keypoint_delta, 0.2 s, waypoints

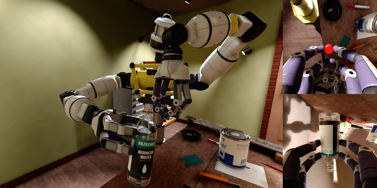R -1 230 417, 71 -2 -71, 69 24 68, 64, tips 30 -45 234, 29 45 234, -29 46 234, -29 -45 234. L 129 209 610, -3 100 -6, 68 -2 -73, 27, tips 29 23 234, 29 -30 233, -29 -10 233, -29 9 233. Camera 396, 0 19 98, 100 0 0

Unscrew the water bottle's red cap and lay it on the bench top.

R500499500511504511490497491t500518495i500474493m500473493r500525493 L507544517491501514516499497t500476489i500534486m500533482r500467481
